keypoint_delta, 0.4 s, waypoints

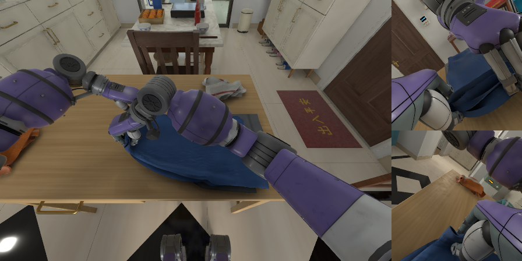R -207 381 221, -11 99 0, -99 -11 -1, 2, tips 14 44 121, 16 61 125, 3 60 125, -13 56 122. L -204 381 343, 23 97 0, -97 23 0, 0, tips 15 -45 121, 22 -60 126, 3 -59 125, -13 -54 122. Base. Head 0 54. Camera 1215, 0 81 58, 100 0 0

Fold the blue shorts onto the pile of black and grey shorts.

R500493503490500500499500500t507532481i505476490m502487494r500499499 L499493503500500500500500500t506468480i498527488m501512494r501501499 B500500500
